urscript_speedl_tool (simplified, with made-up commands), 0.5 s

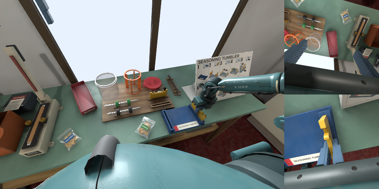R 336 569 381, 1 100 -1, 97 -1 24, 7. L -298 83 324, 0 100 0, -97 0 -26, 110. Base. Head -15 48. Camera 623, 0 74 67, 100 0 0

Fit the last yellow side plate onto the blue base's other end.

right: speedl(in_tool([0.000, 0.000, 0.000, 0.01, 0.00, 0.00]), a=5)
right: rq_move(208)
left: speedl(in_tool([0.000, 0.000, 0.000, 0.00, 0.00, 0.00]), a=5)
left: rq_move(0)
set_base([0.000, 0.000, 0.000])
set_head([0.00, 0.00])
